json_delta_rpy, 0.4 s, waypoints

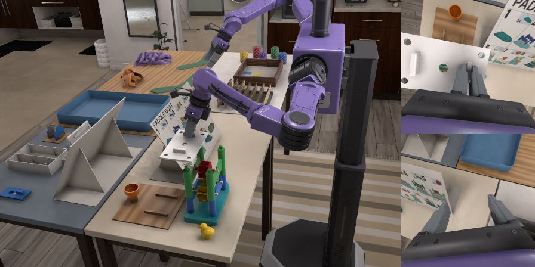R 549 -195 323, 52 25 -82, 44 -90 0, 80. L 445 399 285, 35 0 -94, 1 -100 0, 11. Base. Camera -4 1512 963, 30 -81 -50, -95 -30 -7

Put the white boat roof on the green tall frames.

{"right": {"position": {"x": 0.6, "y": -0.4, "z": -0.1}}, "left": {"position": {"x": -58.3, "y": -16.8, "z": -27.0}, "rotation": {"roll": 0.0, "pitch": 0.7, "yaw": 0.5}, "grip": 0.00}, "base": {"forward": 0.1, "left": 0.0, "turn_left": 0.0}}
